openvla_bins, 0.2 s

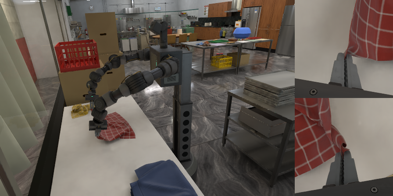R -483 94 1609, 0 100 -2, -93 0 -36, 3. L -339 245 1244, -24 74 63, 93 0 36, 2. Base. Camera 1604, -5 -92 -40

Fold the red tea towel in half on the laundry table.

118 141 130 125 124 136 13 120 140 130 125 125 136 13 128 128 128
